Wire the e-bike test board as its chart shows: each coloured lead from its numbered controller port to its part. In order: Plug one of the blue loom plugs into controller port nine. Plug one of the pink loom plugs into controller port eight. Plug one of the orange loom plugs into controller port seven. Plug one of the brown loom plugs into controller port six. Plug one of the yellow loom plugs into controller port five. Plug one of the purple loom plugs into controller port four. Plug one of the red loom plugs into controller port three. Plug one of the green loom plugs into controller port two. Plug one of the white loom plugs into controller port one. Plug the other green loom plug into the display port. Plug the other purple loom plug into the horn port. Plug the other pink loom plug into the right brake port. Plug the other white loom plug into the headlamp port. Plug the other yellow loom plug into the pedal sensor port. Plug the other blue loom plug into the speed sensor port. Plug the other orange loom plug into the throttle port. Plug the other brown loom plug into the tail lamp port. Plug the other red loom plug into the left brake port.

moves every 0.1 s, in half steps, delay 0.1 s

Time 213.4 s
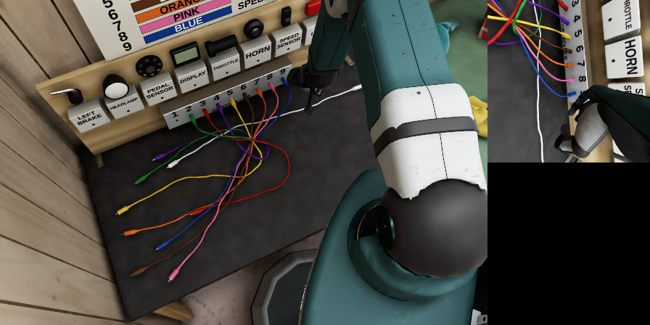C564 R542721416548585523428522566012t518528606i518566608m506543574e542583361

R607512539513534509500
R607516537513534509500
R605518539513532509500
R601524536513530507500
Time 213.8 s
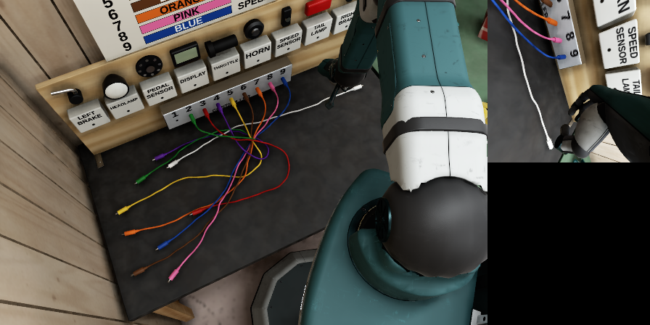C564 R567724424547587518448510585012t518528606i518566608m506543574e556589362

R596534534511526507500
R578550530509522507500
R556562525508516505500
R529556514
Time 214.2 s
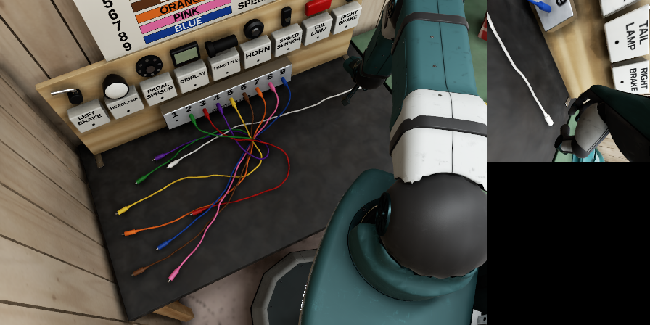C564 R583730430545588516462502593012t518528606i518566608m506543574e566601361

R509542507504502500500
R500522502
hold
hold
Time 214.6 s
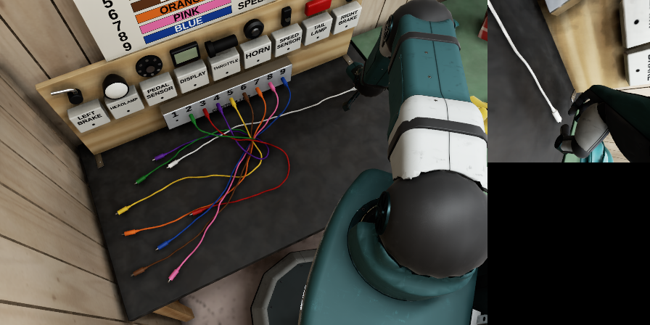C564 R587739433545588517466499594012t518528606i518566608m506543574e568612360

hold
hold
R498500500
R496500500
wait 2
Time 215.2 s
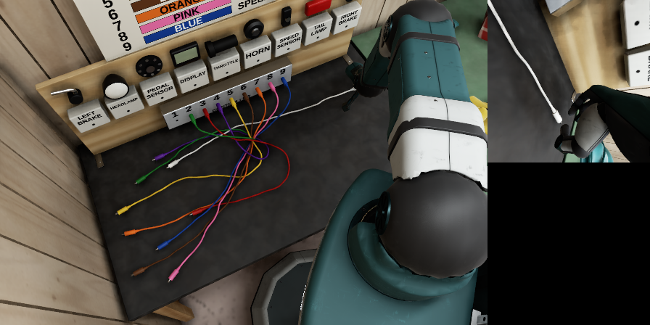C564 R587740432545588517466499594012t518528606i518566608m506543574e568612360

hold
R497514510
R495528518498500502500
R493536517
R495532514
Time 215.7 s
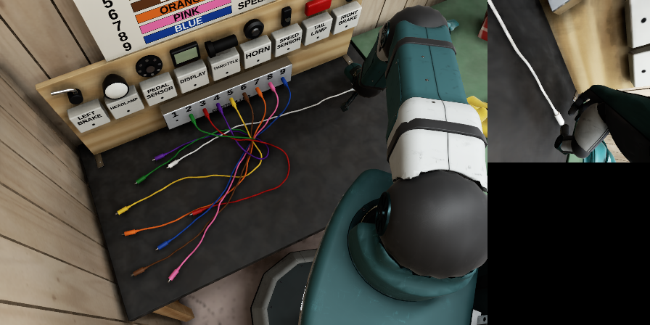C564 R586741434545588517466499594012t518528606i518566608m506543574e567616359

R498528506500498500500
R498520502
R498512500500500500500
hold
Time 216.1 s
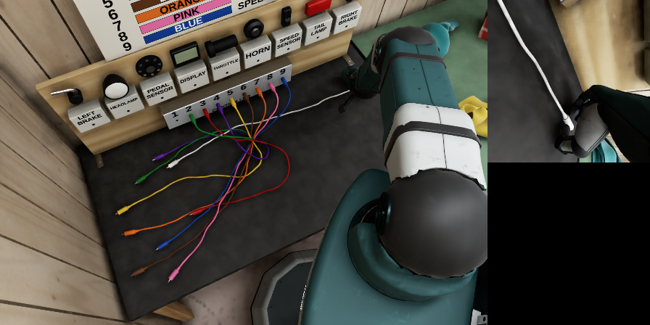C564 R586748436544588516465500594012t518528606i518566608m506543574e567624358

hold
Rt500505500i500496500
hold
Ri500496500
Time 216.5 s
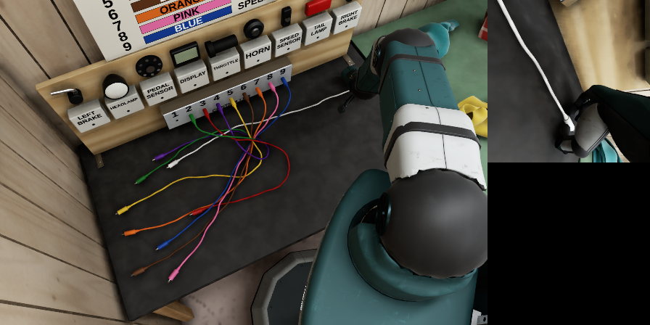C564 R585748436544588516465500594009t517529606i518564607m506543574e566625357

Ri500496500
Rt500502500i500496501
Ri500496501
Rt500502500i500496500
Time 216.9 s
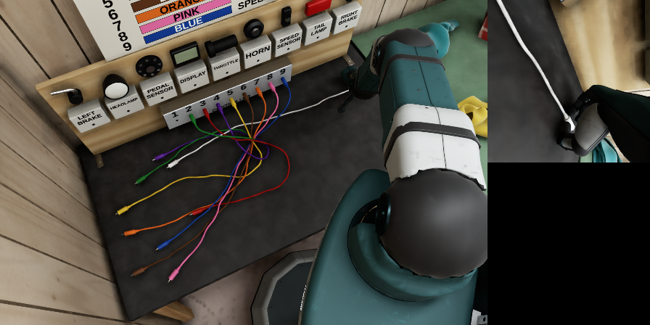C564 R585748436544588516465500594004t517533606i518561607m506543574e566625357

Rt500503500i500495500
Rt500501500
Rt501502498i501497498
Rt502509494i502491494m500500497
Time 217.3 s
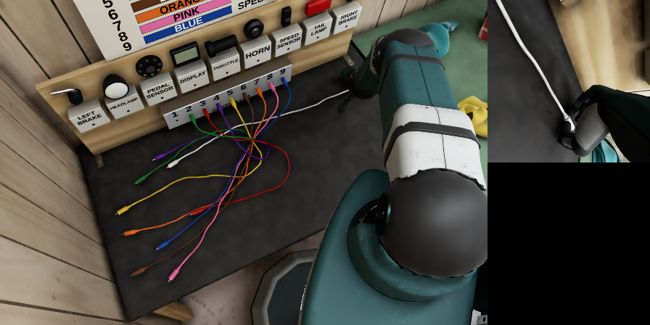C564 R585748436544588517465500594001t517534607i518558608m506543574e566625357

Rt502517490i503485490
Rt502518490i503484490m500500497
R500500496i503483490m500500497
R500498496t502518489m500500497
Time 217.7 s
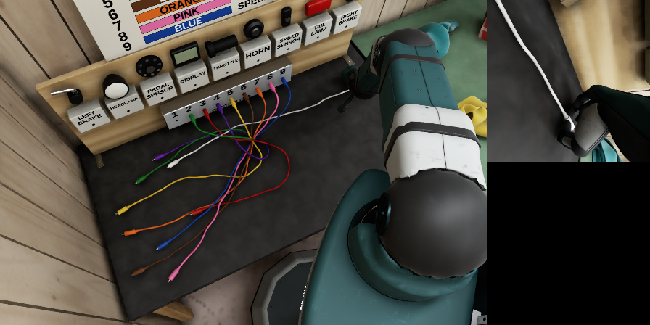C564 R585748436544588516465500594000t518535606i519558607m506543571e566625357

R502490498i503482489m500500497
R502480500t501515491i502485491m500500497
R502470500t501511494i502489494m500500497
R500468500t500508495i501492495m500500497
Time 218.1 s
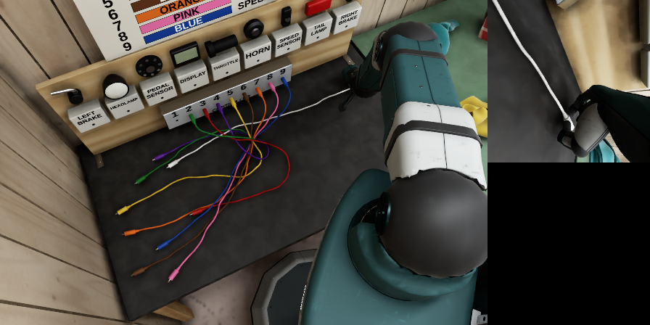C564 R585746436544588516465500594000t518535606i520557608m506543567e567622358

R500476500m501500497
hold
Rm500501498
hold
